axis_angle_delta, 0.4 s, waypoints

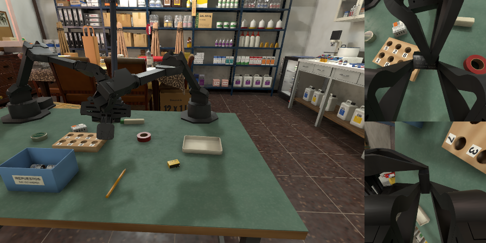R 371 89 120, 61 30 -74, -66 -33 -68, 13. L 392 85 113, -61 -32 -72, -28 94 -17, 36. Camera 1029 337 389, -92 4 -40, 4 100 1

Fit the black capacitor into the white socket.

right position: -0.1 0.0 0.0; gripper: 0.3
left position: 0.0 0.0 0.0; rotation: 0.57 0.36 0.74 2.6; gripper: 5.4
